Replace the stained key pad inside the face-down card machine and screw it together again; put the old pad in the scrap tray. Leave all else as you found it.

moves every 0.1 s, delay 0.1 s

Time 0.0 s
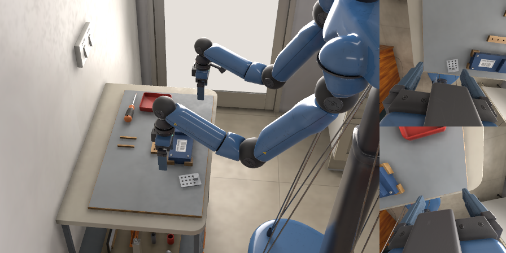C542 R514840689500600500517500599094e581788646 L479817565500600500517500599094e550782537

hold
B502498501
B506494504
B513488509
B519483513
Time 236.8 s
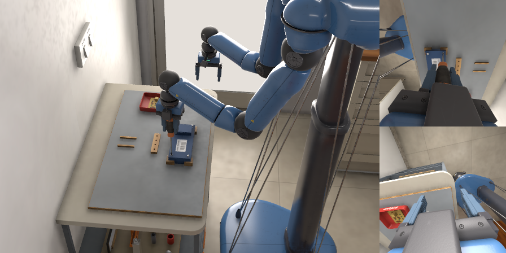C542 R521843715500600500600500490086e576783658 L482821606500600500404500529032e549777565

hold
L500502499500524500500
L501502499500549500500
L501502499500557500500
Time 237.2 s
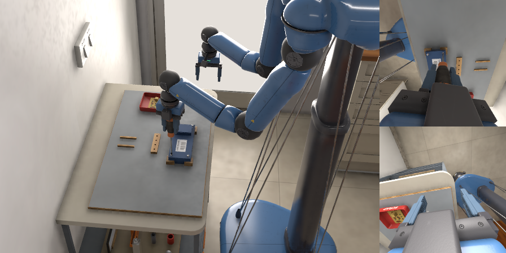C542 R521843715500600500600500490086e576783658 L482821605500600500421500561032e549777564

L500502499500557500500
L500502499500557500500
L500502499500558500500
L500502499500558500500
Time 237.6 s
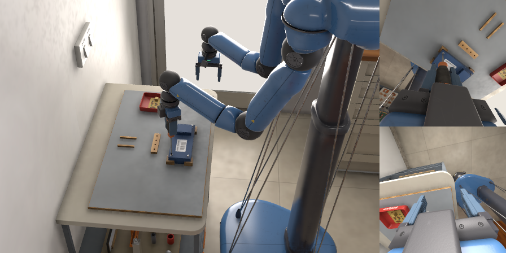C542 R521843715500600500600500490086e576783658 L482821605500600500484500599032e549777564

L499502499501558500500
L499502499501558500500
L499502499500558500500
L500502500500557500500
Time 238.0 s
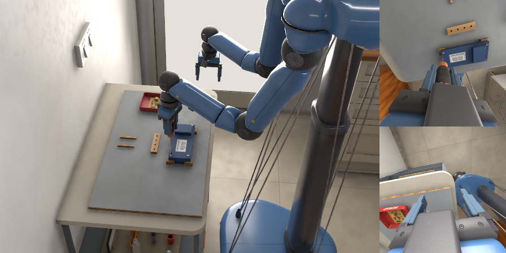C542 R521843715500600500600500490086e576783658 L482821605501600500573500568032e549777564

L500502500500557501500
L499502500500558500500
L499502500500558500500
L499502500501558500500
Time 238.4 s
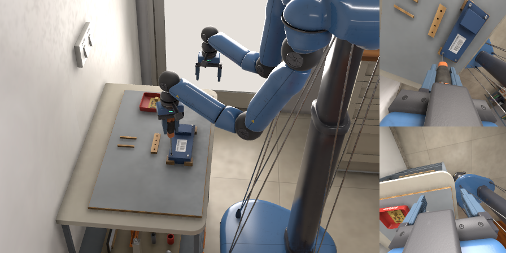C542 R521843715500600500600500490086e576783658 L482821605500600500600500499032e549777564

L499502500501558500500
L500502501500557500500
L500502501500558501500
L500502501500558500500
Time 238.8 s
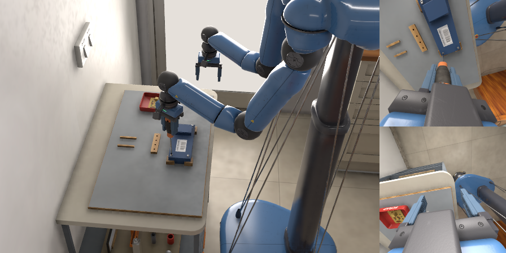C542 R521843715500600500600500490086e576783658 L481821605500600500555500416032e549777564

L500502501500557500500
L500502501501558500500
L500502500501554500500
L500498500500534500500
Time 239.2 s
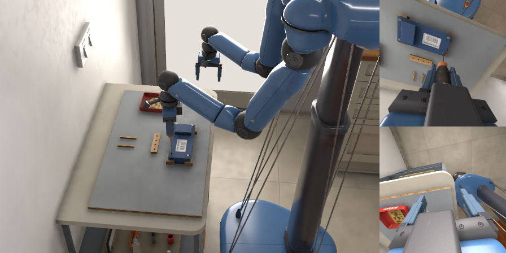C542 R521843715500600500600500490086e576783658 L481821605500600500474500403032e548777565

L501495500500508500500
L500495500500478500500
L500498500500455500500
L500499499500446500500
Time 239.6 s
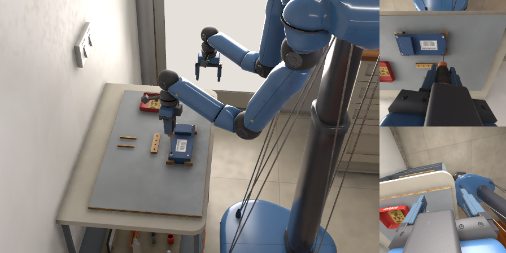C542 R521843715500600500600500490086e576783658 L481820605500600500489500401032e548777565

L500499499500444500500
L500499499500444500500
L501500499499443500500
L501500499499443500500
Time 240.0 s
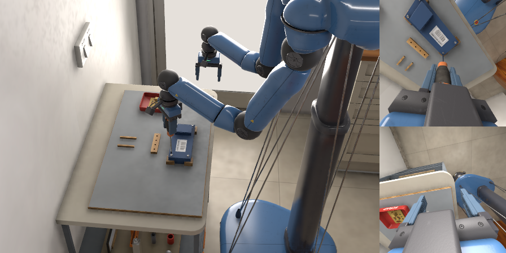C542 R521843715500600500600500490086e576783658 L481820605500600500576500435032e548777564

L501500499500444500500
L501499500500444500500
L501499500500443500500
L501499500500443500500
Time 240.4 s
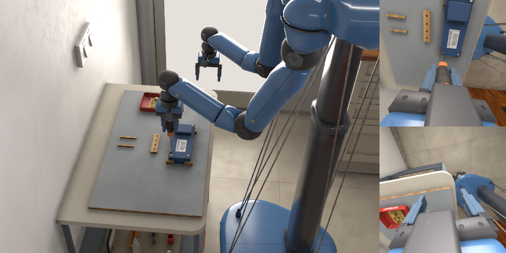C542 R521843715500600500600500490086e576783658 L482820605500600500600500505032e549777564

L501500500500444500500
L501500500500444500500
L501500500500443500500
L501499501500443500500
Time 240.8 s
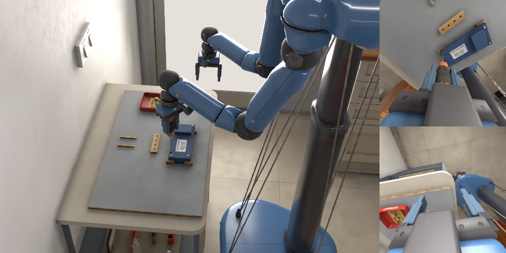C542 R521843715500600500600500490086e576783658 L482820605500600500551500586032e549777564

L501499501500444500500
L501499501500444500500
L500500501500443500500
L500500501500443500500
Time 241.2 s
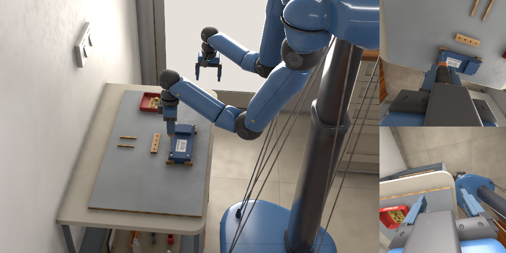C542 R521843715500600500600500490086e576783658 L482820605500600500479500598032e549777564

L500500500500443500500
L500499500500444500500
L499500501500448500500
L500503501500467500500
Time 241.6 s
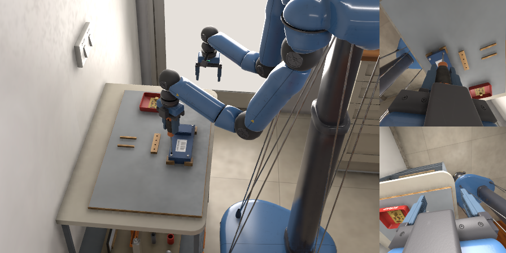C542 R521843715500600500600500490086e576783658 L482820605500600500408501539032e549777565

L500506500
hold
L501502500
hold
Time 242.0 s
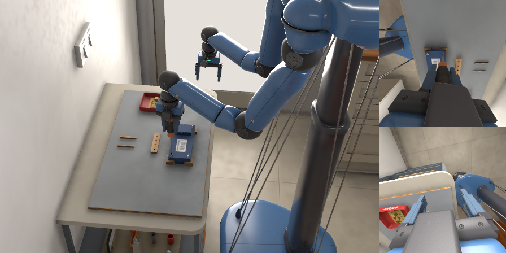C542 R521843715500600500600500490086e576783658 L482821606500600500404500530032e549777565

L500502500500500500500
L500502499500504500500
L500502499500523500500
L501502499500544500500
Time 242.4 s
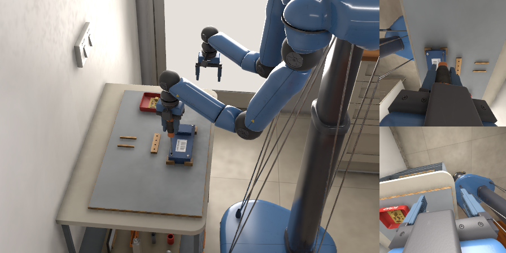C542 R521843715500600500600500490086e576783658 L482821606500600500407500536032e549777565

L501502499500554500500
L500502499500556500500
L500502499500556500500
L500502499500556500500
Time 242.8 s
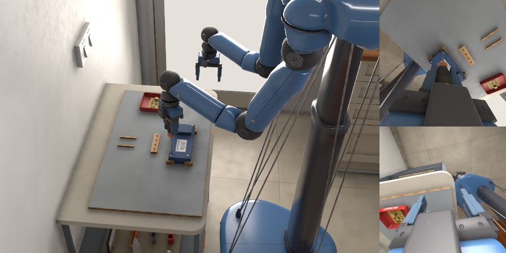C542 R521843715500600500600500490086e576783658 L482821605500600500461500592032e549777564

L500502499500556500500
L499502499500556500500
L499502499501555500500
L499502499501555500500
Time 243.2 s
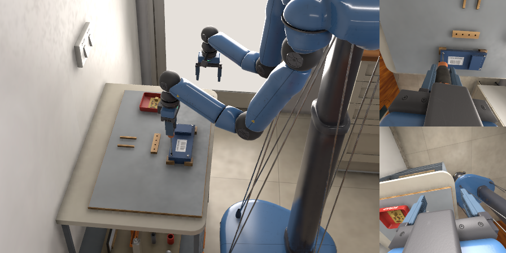C542 R521843715500600500600500490086e576783658 L482821605500600500551500586032e549777564

L499502499500556500500
L499502500500556500500
L499502500500556500500
L500502500500556501500
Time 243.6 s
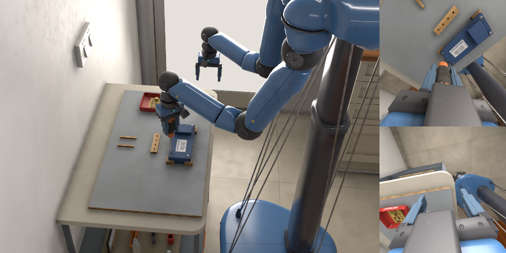C542 R521843715500600500600500490086e576783658 L482821605501600500598499519032e549777564

L500502500501556501500
L499502500501556500500
L499502500500556500500
L499502501500556500500
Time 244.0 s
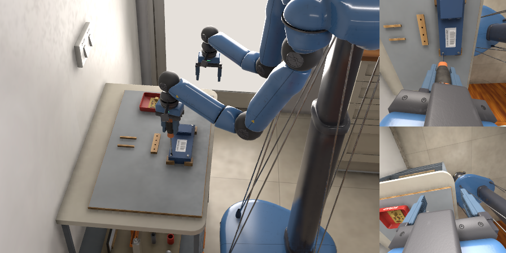C542 R521843715500600500600500490086e576783658 L482821605500600500579500439032e549777564

L500502501500556500500
L500502501500552500500
L500498500500532500500
L500495500501508500500
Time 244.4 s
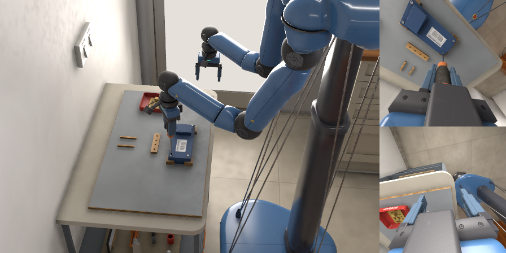C542 R521843715500600500600500490086e576783658 L481821605500600500525500403032e548777565

L500495499500479500500
L501497499500455500500
L501499500500446500500
L501499500500444500500
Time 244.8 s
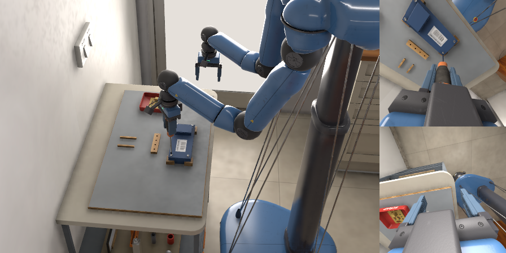C542 R521843715500600500600500490086e576783658 L482820605500600500571500429032e549777564

L501499499499443500500
L501500499499444500500
L501500500500444500500
L501500500500443500500
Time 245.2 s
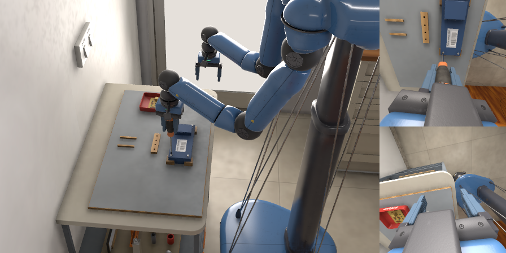C542 R521843715500600500600500490086e576783658 L482820605500600500600500497032e549777564

L501499500500443500500
L501499500500444500500
L501500500500444500500
L501500501500443500500
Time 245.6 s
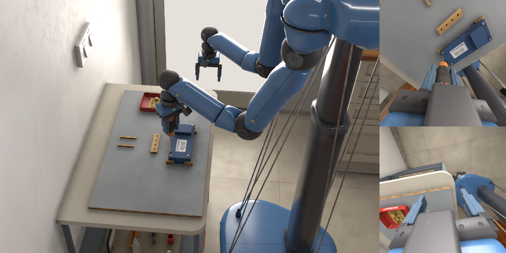C542 R521843715500600500600500490086e576783658 L482820605500600500558500582032e549777564

L501500501500443500500
L500499501500444500500
L500499501500444500500
L500499501500444500500
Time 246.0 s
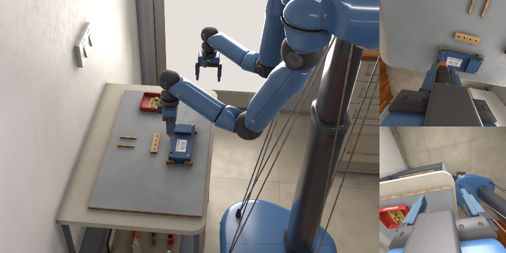C542 R521843715500600500600500490086e576783658 L482820605500600500486500599032e549777564

L500500500500443500500
L500500500500443500500
L500500500500443500500
L499499501500443500500
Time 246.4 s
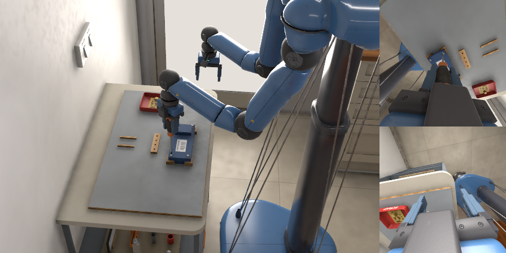C542 R521843715500600500600500490086e576783658 L482820605501600500415501553032e549777565

L499499501500443501500
L499500500500448501500
L500503500500468500500
L500506500500489500500
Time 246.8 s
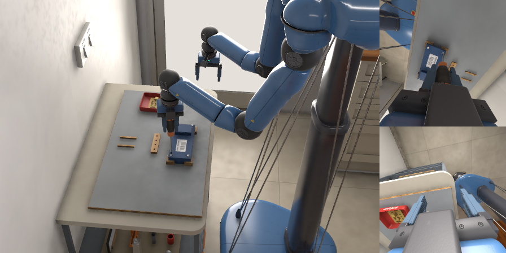C542 R521843715500600500600500490086e576783658 L482820606500600500403500474032e549777565

L500504500
hold
L500502500
hold
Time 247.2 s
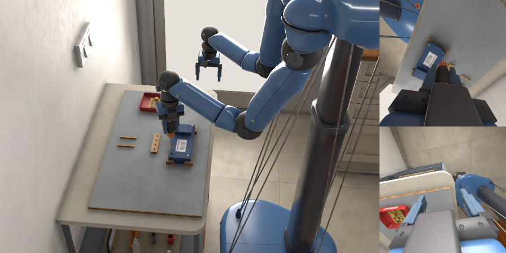C542 R521843715500600500600500490086e576783658 L482821606500600500404500472032e549777565

L500502500500504500500
L500503500500520500500
L501503500500537500500
L501504499500545500500
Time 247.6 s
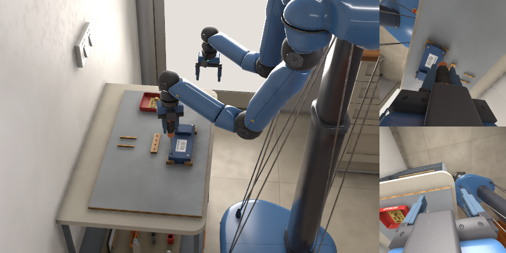C542 R521843715500600500600500490086e576783658 L482821606500600500400500501032e549777565

L501504499500547500500
L500504499500547500500
L500504499500547500500
L500504499500548500500
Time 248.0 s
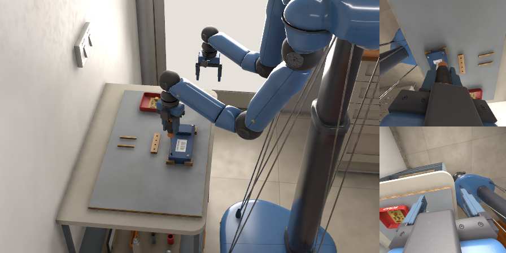C542 R521843715500600500600500490086e576783658 L482821606500600500429500570032e549777565

L500504499500545500500
L500504499500529500500
hold
hold
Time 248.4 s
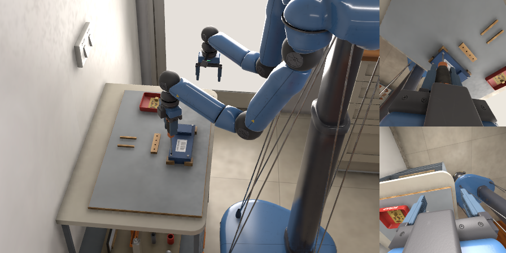C542 R521843715500600500600500490086e576783658 L482821605500600500454500589032e549777564

hold
L500503500500498500500
L500501500500494500500
L500497499500495500500
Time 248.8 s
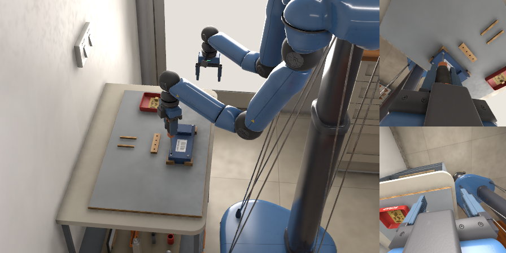C542 R521843715500600500600500490086e576783658 L482821605500600500449500586032e549777565

L501491499500495500500
L503484500500483500500
L507482500500469500500
L513489499500464500500
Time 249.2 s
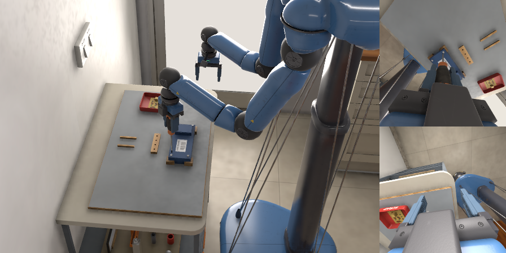C542 R521843715500600500600500490086e576783658 L484815605500600500429500570032e549777565

L518497498500463500500
L521500497500463500500
L522499496500464500500
L521500497500464500500
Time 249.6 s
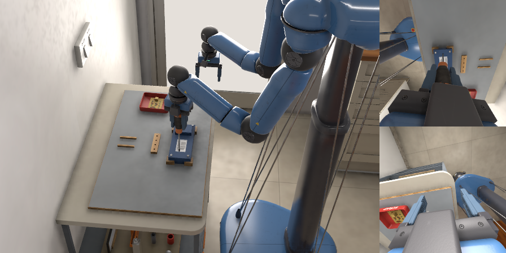C542 R521843715500600500600500490086e576783658 L494815604500600500401500514032e556780561

L518502497500463500500
L513502498500462500500
L508502499500465500500
L504501499500478499500
